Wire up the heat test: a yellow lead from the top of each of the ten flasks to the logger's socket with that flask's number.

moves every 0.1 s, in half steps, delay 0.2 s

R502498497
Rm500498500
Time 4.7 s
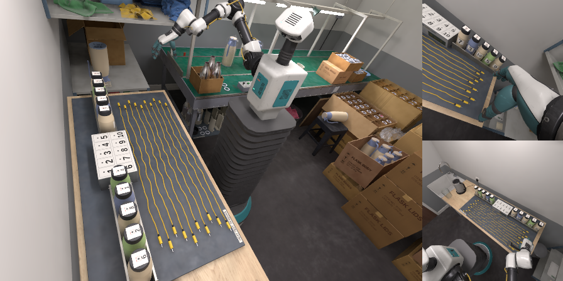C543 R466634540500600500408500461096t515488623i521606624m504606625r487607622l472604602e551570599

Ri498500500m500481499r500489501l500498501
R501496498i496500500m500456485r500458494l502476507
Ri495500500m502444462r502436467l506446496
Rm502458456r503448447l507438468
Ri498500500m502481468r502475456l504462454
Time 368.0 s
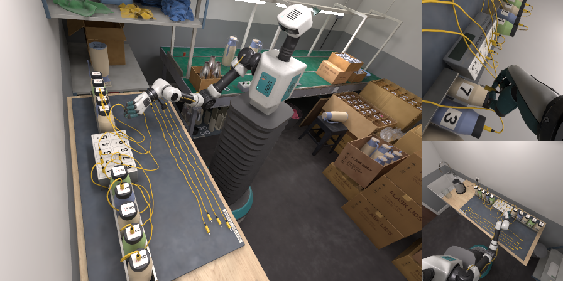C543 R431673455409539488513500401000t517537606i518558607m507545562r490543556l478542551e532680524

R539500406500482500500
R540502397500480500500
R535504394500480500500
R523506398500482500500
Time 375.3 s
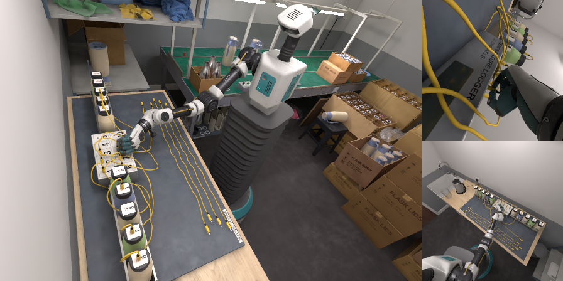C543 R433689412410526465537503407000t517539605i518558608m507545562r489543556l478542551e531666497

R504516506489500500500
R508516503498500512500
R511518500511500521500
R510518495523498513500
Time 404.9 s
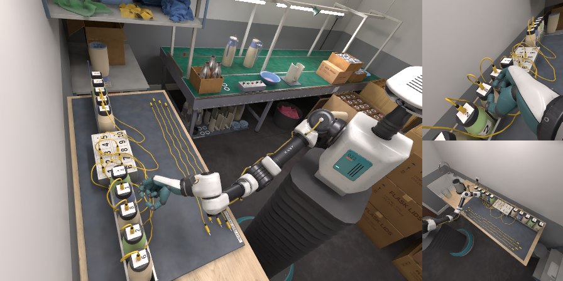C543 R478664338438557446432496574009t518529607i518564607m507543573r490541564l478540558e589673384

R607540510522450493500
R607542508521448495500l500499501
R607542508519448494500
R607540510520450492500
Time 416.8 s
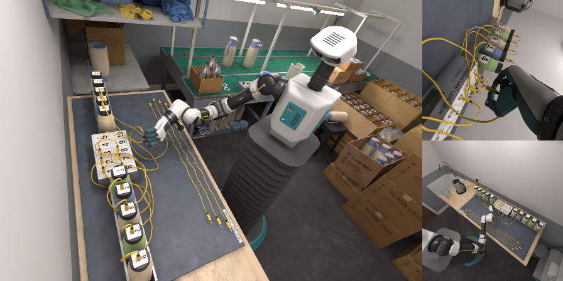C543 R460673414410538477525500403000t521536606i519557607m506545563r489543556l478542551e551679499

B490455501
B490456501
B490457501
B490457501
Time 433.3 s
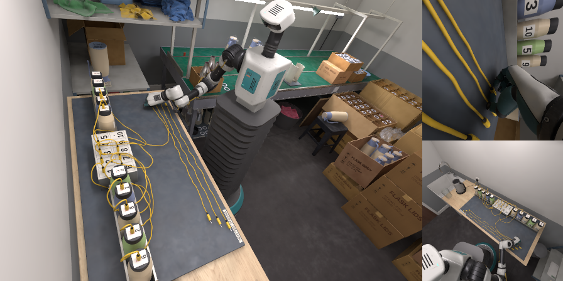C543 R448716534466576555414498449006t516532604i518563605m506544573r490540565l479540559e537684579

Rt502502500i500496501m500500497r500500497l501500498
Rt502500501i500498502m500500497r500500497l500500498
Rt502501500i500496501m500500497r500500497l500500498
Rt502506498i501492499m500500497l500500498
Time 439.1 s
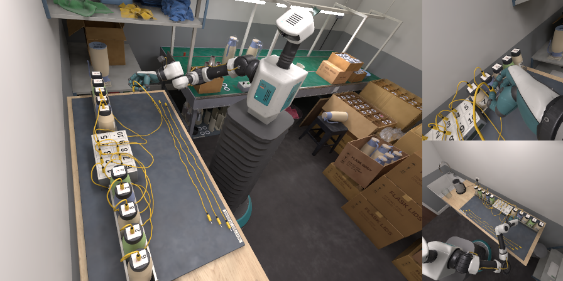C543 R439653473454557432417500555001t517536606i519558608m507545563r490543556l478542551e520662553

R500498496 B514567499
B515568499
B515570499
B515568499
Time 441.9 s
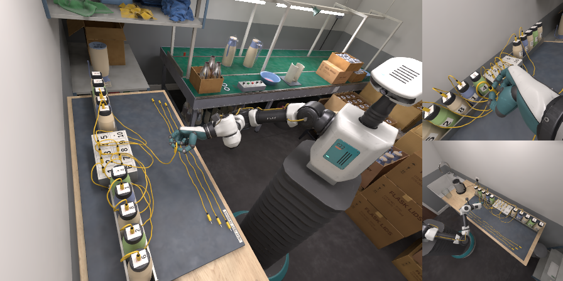C543 R497653387454557432417500556001t517536606i519558608m507545563r490543556l478542551e578662467

R438498470500522500500t501507496
R422500464500528500500t501509495i501493497
R409500459500534500500t501510494i501492496
R402500459502538501500t501512494i502490495
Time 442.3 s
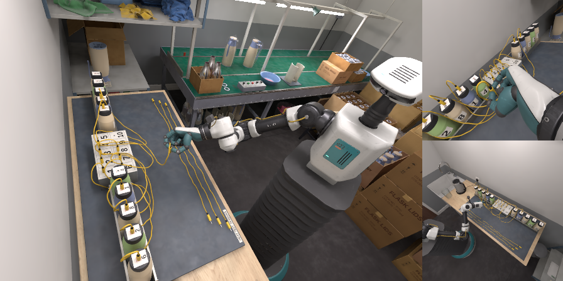C543 R489653385448557436423500563001t517536606i519558608m507545563r490543556l478542551e578673447

R408500461501536503500t501513493i502489494
R417502465499532502500t502513492i503488493
R424504469499530502500i502487493
R431506472499528502500
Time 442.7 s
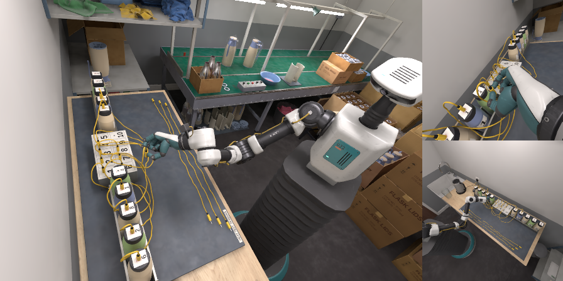C543 R471653378437558449438500578000t516536606i519558608m507545563r490543556l478542551e574671414

R442508474501522503500
R456508479
R471508487
R486504497500502500500
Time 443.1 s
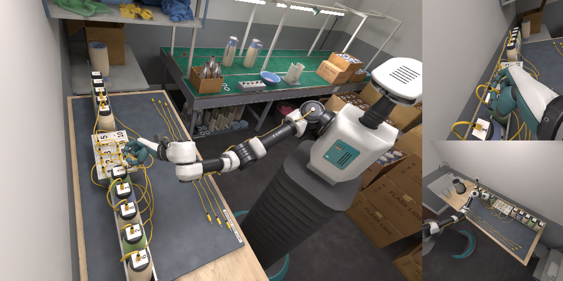C543 R455655371428558462454500589000t515538605i520558608m507545563r490543556l478542551e568658397

Rt504508497i501492495
R501494503t503504499i500495497
hold
hold
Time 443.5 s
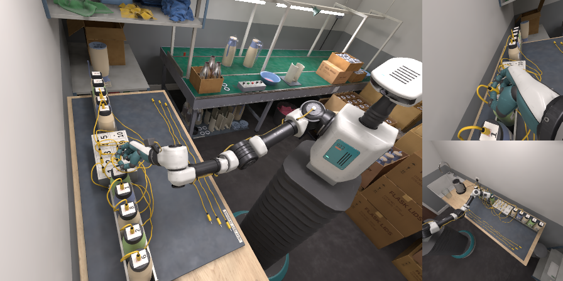C543 R449657369426558465457500590000t515538605i519558608m507545563r490543556l478542551e566653394

hold
hold
hold
R506496502
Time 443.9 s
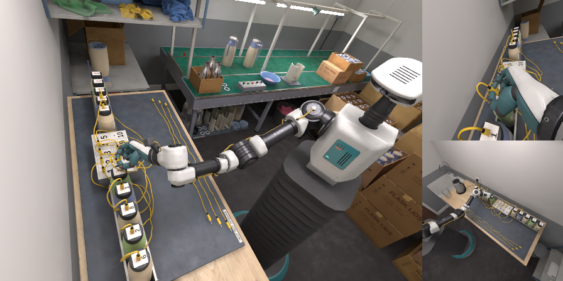C543 R449657369426558465457500590000t517537606i518558608m507545563r490543556l478542551e566652394

R507494505
hold
hold
hold
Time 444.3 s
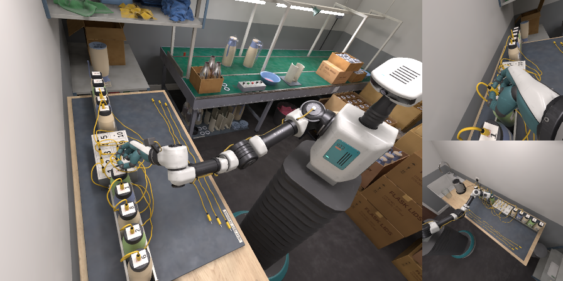C543 R449657369426558465457500590000t517537606i518558608m507545563r490543556l478542551e566653395

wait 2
R501498498495500509500
R498502495489500519500
R496506494483500528500
R496508494482500532500
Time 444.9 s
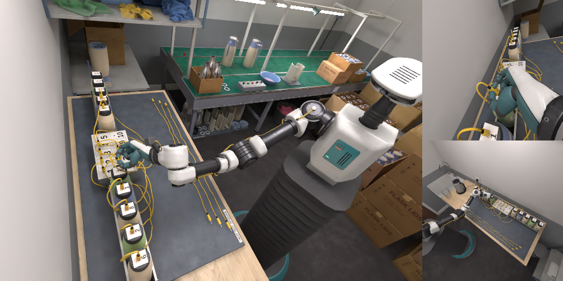C543 R449657369426557465457500590000t517537606i518558608m507545563r490543556l478542551e566653395

R500510496484500526500
R503510497489500519500
R504504500493500512500
hold
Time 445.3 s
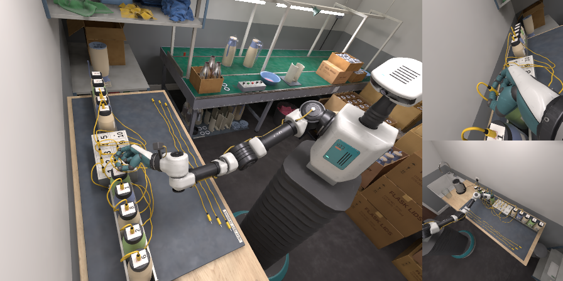C543 R447659368416536459457502590000t517536606i518558608m507545563r490543556l478542551e569659398

hold
hold
hold
hold
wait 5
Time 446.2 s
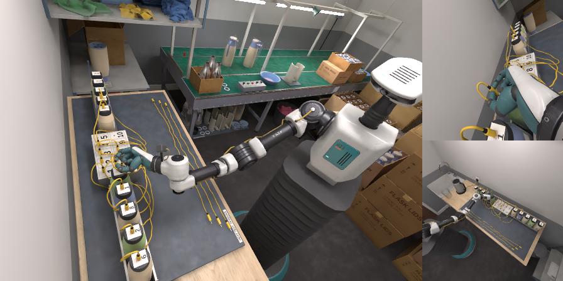C543 R447660368414530458457503590000t517536606i518558608m507545563r490543556l478542551e569660399

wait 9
R504500501
R506506502
R506510502499500502500
R504506501
R504506501
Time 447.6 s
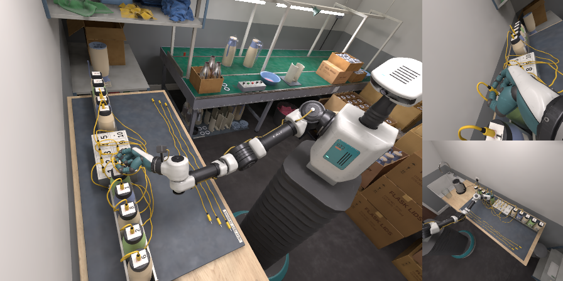C543 R448661368414530458457503590000t517536606i518558608m507545563r490543556l478542551e570661399

R504504500499500502500
R504502500
hold
hold
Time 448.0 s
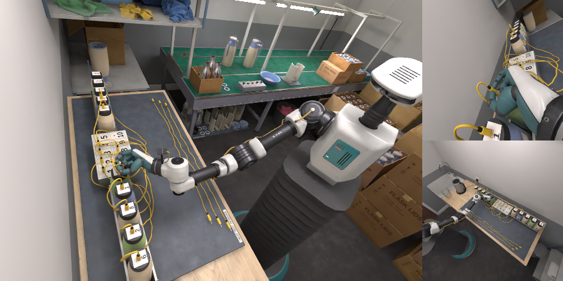C543 R448663368414529458457503590000t517536606i518558608m507545563r490543556l478542551e570662400

hold
R504498500501500503500t501507497i501493496
R504500500500500504500t501511494i502489494
R504502500504500508500
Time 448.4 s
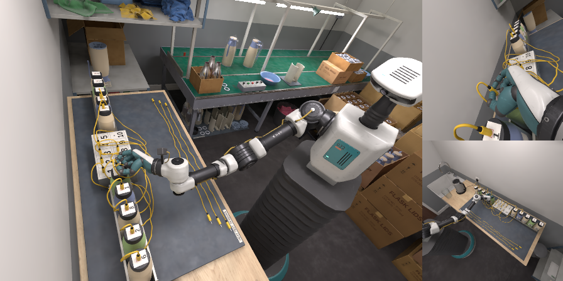C543 R448663368414529458457502590000t517536606i518558608m507545563r490543556l478542551e570662400

R506504500503500510500t502514492i503487492
R506506500498500506500t502516490i503484490
R504508501493500502500t503519488i504482488
R501506503493500497500t503520487i505481486
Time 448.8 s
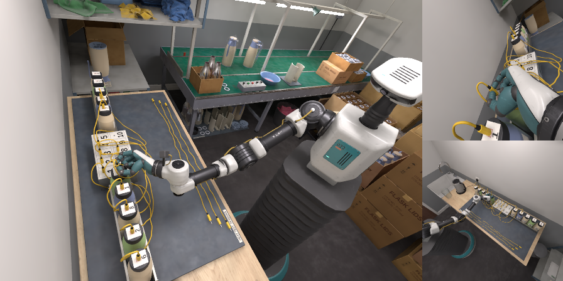C543 R448663368412525459457499590000t517537606i518558608m507545563r490543556l478542551e570662400

R502508501496498494500t503523485i504479485
R503508499500500496500t503523484i505478484
R503508497504500500500
R503508497i505478483
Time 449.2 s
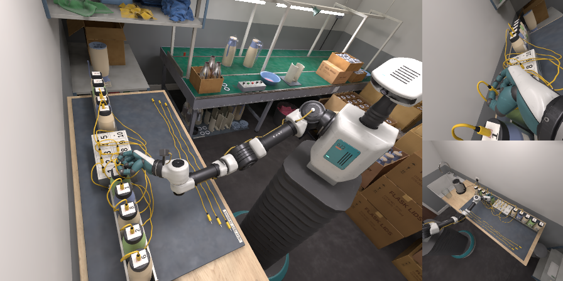C543 R448664368413525457457503590000t518537606i518557608m507545563r490543556l478542551e570663401

hold
hold
hold
hold
R503498497t501512493i502488493
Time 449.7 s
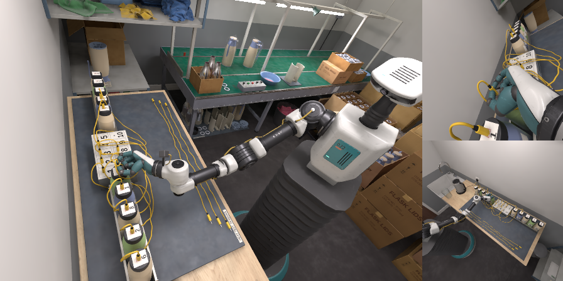C543 R448664368413525458457501590000t518538606i519557608m507545563r490544556l478542551e570662401

R504496495t500499500i500499500
R504494495t500498500i500502500
R504494495501500498500t500496501i500504500
R501494496506500489500t500494501i499506499m500499503r500499502l500499501
R501494496510500480500t499493501i499506499m500499506r500496504l501497503
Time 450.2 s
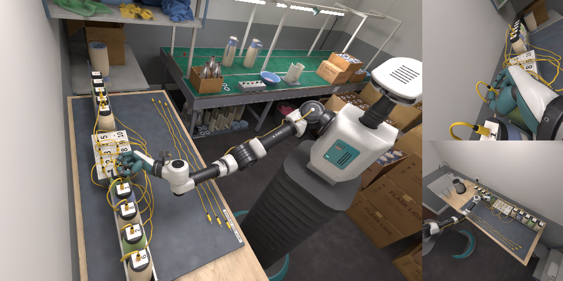C543 R448664368413526458457501590001t518536606i518558608m507545563r490544556l478542551e570663400

R501492496511500476500t499497500i499503500r500498505l501498505
R501492496514500475500m500500506r500498509l501499503
R501492498514498473500i500499500m500500506l500500502
R503492499514498475500l500500502
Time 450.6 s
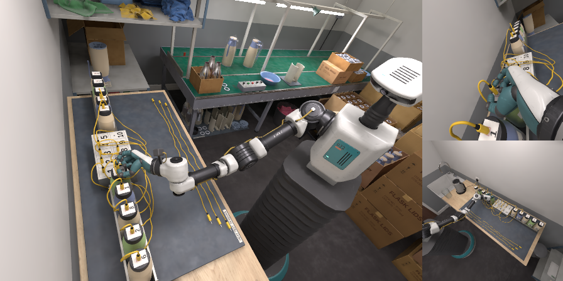C543 R448665368417538460457501590010t518529607i518565607m507544568r490541560l478539554e569660398

R504494500508500484500r500500501
hold
Rl501500502
hold
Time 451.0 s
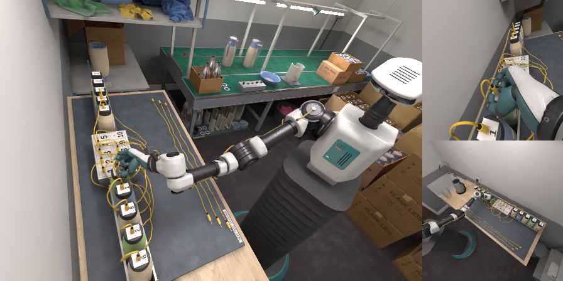C543 R448665367424554463456500590009t517530607i518564608m507543573r490540566l478539557e567654395

Rm500500501
Rt500505500i500495500l500500501
Rl500500501
hold
Ri500495500
Ri500499500
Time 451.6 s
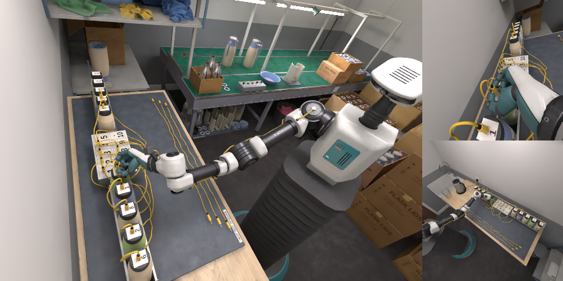C543 R448665367425555463457500590004t517534607i518561608m507543574r490540566l479539559e567654394

Rt500497499
Rt501506495i502492494m500500498r500500498l500500499
Rt503516490i504483489m500500497r500500497l501500497
Rt503522486i505479485m500500497r500500497
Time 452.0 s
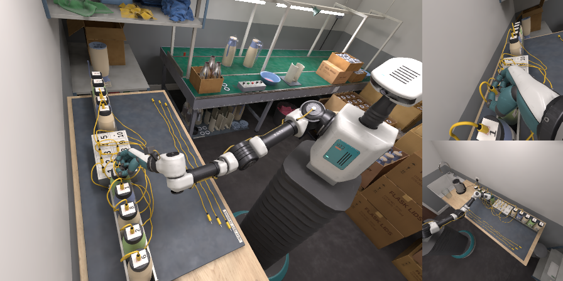C543 R448665367425555463457500590002t517534607i518559608m507543574r490540566l479539559e567654394

Ri505479486m500500497r500500497l501501497
Rt503520488m500500497r500500497l501500497
Rm500500497r500500497l500500498
R506494502t504520488i505478485m500500497r500500497l500500498
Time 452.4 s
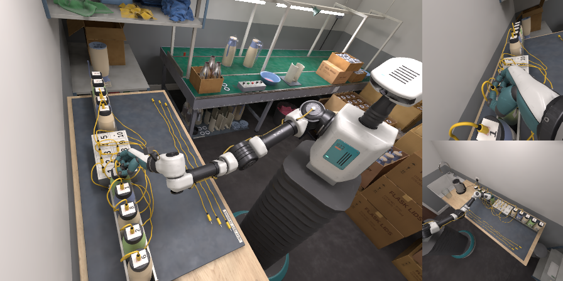C543 R448665367425555463456500590000t517537603i519557606m507543571r490540563l479539556e567654394

Rt504521487m500500497r500501497l500500498
hold
Ri505477484m500500497r500501498l500501498
R504496501501500498500
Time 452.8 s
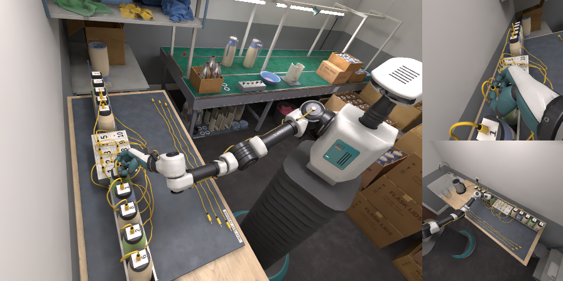C543 R448665367425555463456500590000t517538604i519557607m507544567r490540559l479539554e567654395

R502500501503500497500
R502502501503500497500i505477483m500501498r500501499l500501499
R504506500501500496500
R504510500504500495500
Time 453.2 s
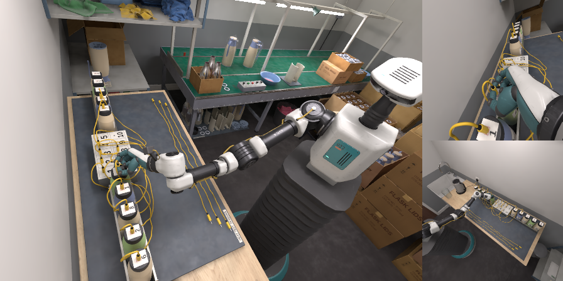C543 R448665367425556464457500590000t517538604i519556608m507544564r490541558l478540552e567653394

R503514499507500494500r499501499l500501500
R505516498506500500500
R507518498504500506500
R506520500495500507500
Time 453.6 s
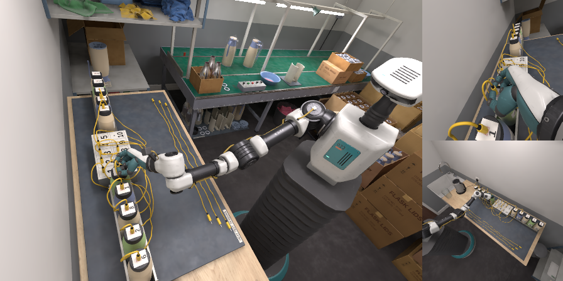C543 R448666367427558465456498590000t518538604i519556608m507545563r490542557l478541551e566651393

R506520502489500502500
R505518504488500493500
R503518503492500488500
R502518501502500488500
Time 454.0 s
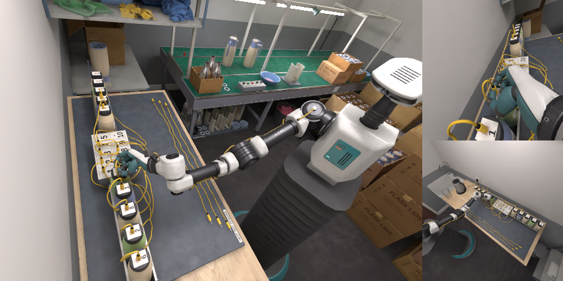C543 R448666367424555465456497590000t518538603i519556608m507545563r490542556l478542551e567653394

R503518497510500491500
R505518498508500496500
R507518498501500503500
R506518500499500504500
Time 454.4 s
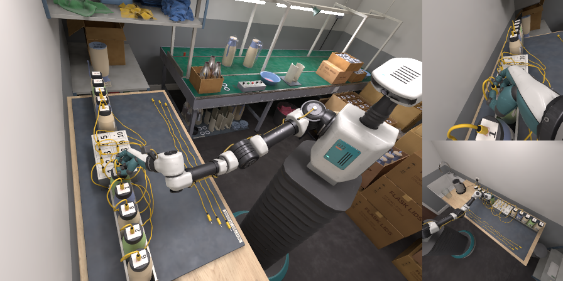C543 R447666368427559464456501590000t519539603i519556608m507545563r490542556l478542551e566651393

hold
hold
R505514498508502495500
R504510495515502489500
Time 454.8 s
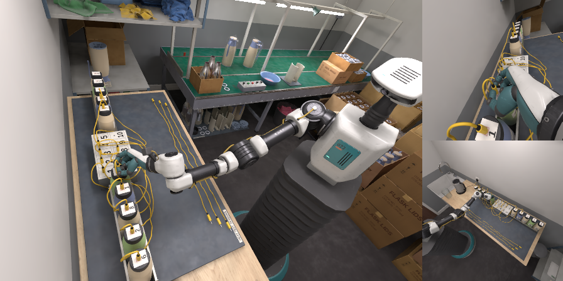C543 R447666367426557464456500590000t519539603i519556608m507545563r490542556l478542551e566652394

R504512495516500487500
R504512500514500490500
R510512502510500502500t502519489i504480485r500501500
R513514500507500511500t502520488i504481486
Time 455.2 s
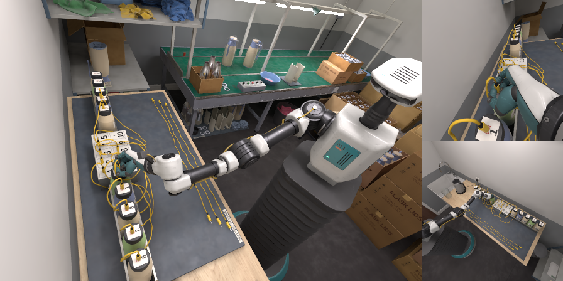C543 R447667367429564469456495590000t519542602i520552607m507545563r490542556l478542551e565647391

R513514505493500512500t502520487
R511516506483500506500t503520486i505480484
R507518509479500494500t503521485i505479482
R506520507485502484500
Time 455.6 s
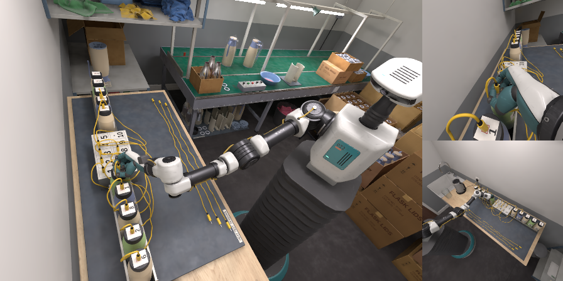C543 R447667366427563472456489589000t519543604i520551607m507545563r490543556l478542551e566649391

R507522505500502483500t503522484i505479481
R506520500512500490500
R508520501510500502500
R509518504500500511500
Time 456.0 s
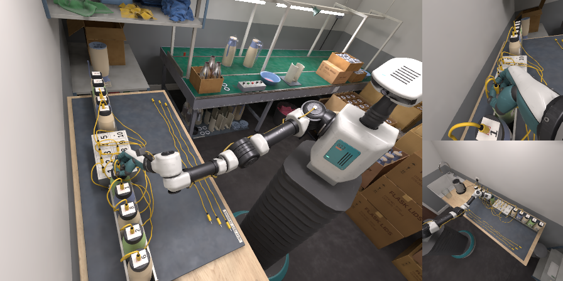C543 R447667367430563466456500590000t519542605i519550608m507545563r489543556l478542551e564646391

R509516504
hold
hold
R509512505485502501500
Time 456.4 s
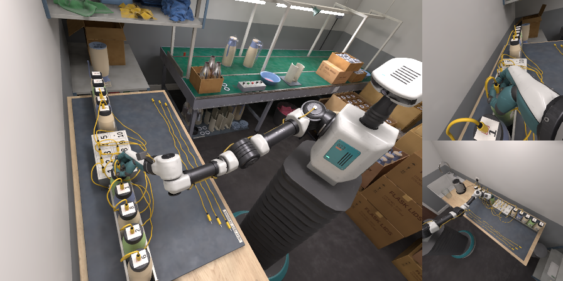C543 R447668367430564469456494590000t519543605i520550608m507545563r490543556l478542551e565647391

R508506507475502499500
R508508507483500494500
R507512505498500493500t503523483i505479480
R507516503507502505500
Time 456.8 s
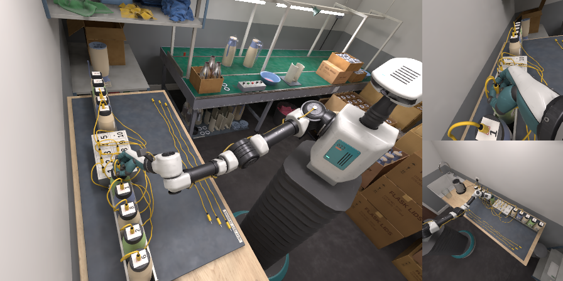C543 R447667367430562465456501590000t519542605i519550608m507545563r489543556l478542551e565648392

R510518502504502517500
R511520504492500516500
R510522508476500508500
R507524511472500494500i506478479
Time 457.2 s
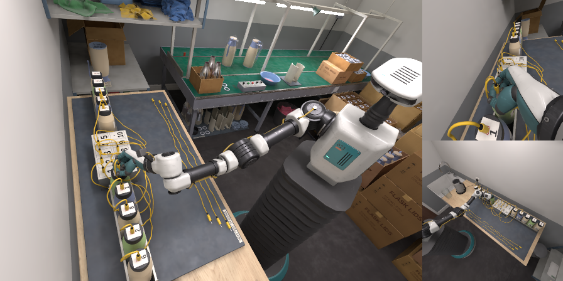C543 R447667367429562467456498590000t518542605i519550608m507545563r489543556l478542551e565648392

R505526510478500483500t504524481i506478478
R502526505496502482500
R504526501512502490500
R506524502509500504500
